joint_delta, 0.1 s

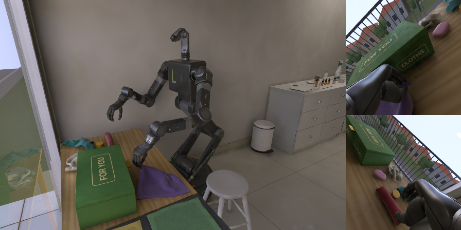R joints 31 13 -24 101 16 -75 11, 557 -107 873, 17 5 -98, 94 29 18, 45, tips 15 17 124, 21 77 125, 4 77 126, -13 78 122, -27 79 110. L joints 37 35 -23 66 46 -56 -9, 598 364 768, 0 1 -100, -98 20 0, 0, tips 18 -45 121, 22 -61 126, 4 -59 125, -13 -54 122, -28 -56 109. Torso joints 298. Base. Camera 1001 1274 1419, -53 -77 -35, -82 57 -1

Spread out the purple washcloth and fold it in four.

R500500500500500500500501t500500500i500501500m500500500r500500500l500500500 L498490487545502475501500t501480490i498518493m500507497r500499500l500500500 B500500500
